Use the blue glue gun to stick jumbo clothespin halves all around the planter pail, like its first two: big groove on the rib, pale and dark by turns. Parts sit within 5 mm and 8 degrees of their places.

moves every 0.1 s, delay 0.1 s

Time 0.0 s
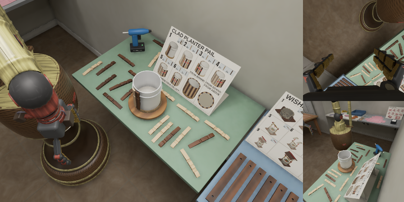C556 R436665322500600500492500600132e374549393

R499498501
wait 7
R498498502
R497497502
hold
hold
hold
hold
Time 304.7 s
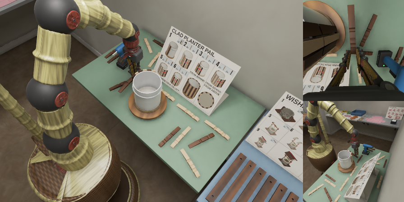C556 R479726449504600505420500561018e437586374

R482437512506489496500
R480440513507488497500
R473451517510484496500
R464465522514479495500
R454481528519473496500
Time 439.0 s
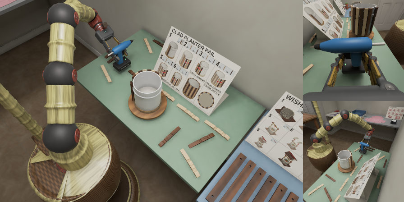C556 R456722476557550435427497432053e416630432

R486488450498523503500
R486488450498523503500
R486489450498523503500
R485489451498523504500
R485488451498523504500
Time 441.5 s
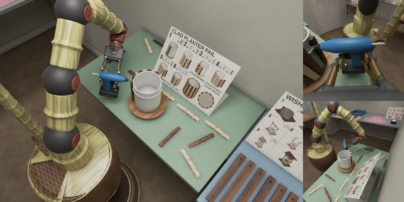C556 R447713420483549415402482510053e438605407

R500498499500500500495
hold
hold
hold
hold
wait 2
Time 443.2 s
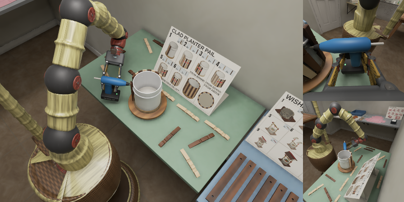C556 R447721420483549415402482510049e439609411

hold
hold
hold
R497495499
R493492501
R489489507500497499500
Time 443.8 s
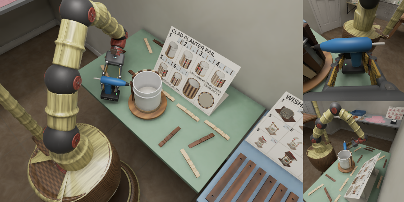C556 R447721420483549415402482510054e439609411

R490489517500493498500
R498494533500486498500
R507500547500479497500
R514505557501475496500
R516507561501473495500
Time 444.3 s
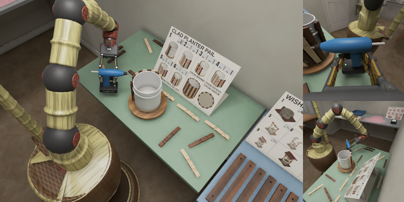C556 R444718431497549413401485495054e431613417

R518506561502473495500
R518506561503472496500
R518506561503472496500
R517506561503472496500
R515508556503474496500
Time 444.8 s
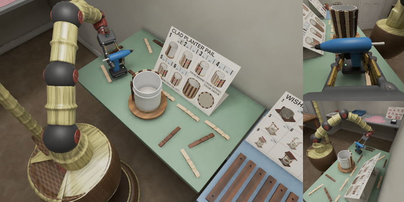C556 R454723467544550426416494446054e420628430

R513509547503478497500
R509512530503485498500
R506512515502492499500
R503510505501496500500
R501506501501498500526
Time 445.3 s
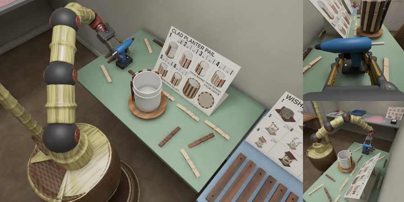C556 R459729488567550445437500423054e415638436

R500504498
hold
R501500498
hold
hold
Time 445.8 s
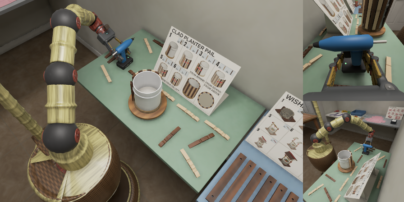C556 R459731488568550446438500421064e414639436

hold
hold
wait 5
R500497498
hold
hold
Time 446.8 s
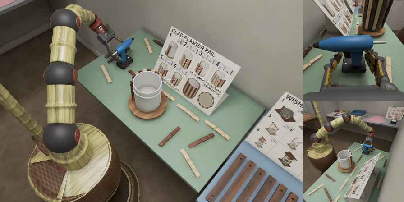C556 R460731488568550447438500421080e414639436

hold
R496496501
R492493505
R485489510
R479485514
R473481519500500501500
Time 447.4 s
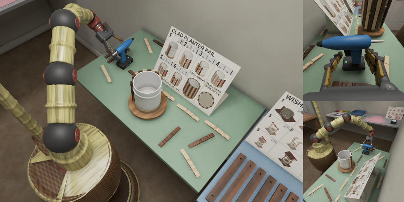C556 R457730490568550446438500421080e413640437

R470480519502501502460
R469485510507505508460
R470492497513509515460
R474501483520512521500
R477508474526515526460
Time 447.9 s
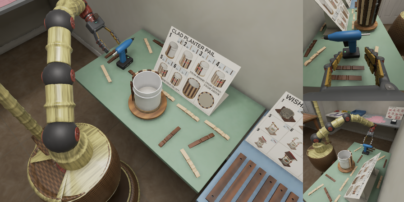C556 R441722498559562448433500425079e408638436

R478512470529516527463
R478513471531517525500
R478515473530516522500
R481518477525513518500
R487521482519510513500
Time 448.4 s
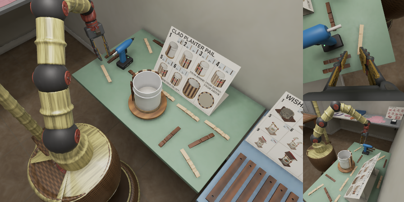C556 R429729484515597480416502446038e417605410

R494519490510506507500
R499513495504502503500
R500506498
hold
hold
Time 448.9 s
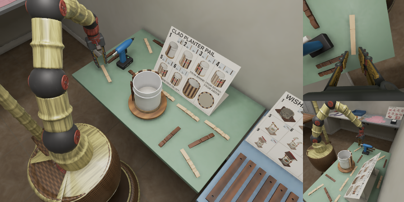C556 R425738480502600496411500454036e420600403

hold
R501503498500500500496
R501508499
R501512499
R501512499
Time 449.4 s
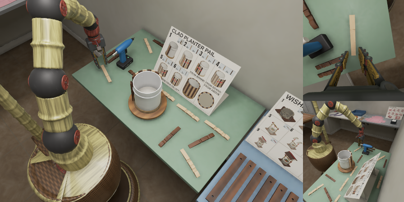C556 R426739480502600496411500454036e420601404

R501509499
R501506499
hold
hold
hold
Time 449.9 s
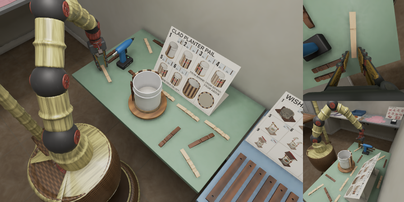C556 R426745480502600496411500454032e420603406

R500498498500500500484
hold
hold
hold
hold
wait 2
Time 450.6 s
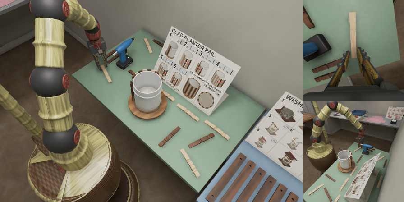C556 R426745480502600496411500454024e420603406

hold
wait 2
R500492499
R501486497499499500500
R506481489494496497500
R512481479488493493500
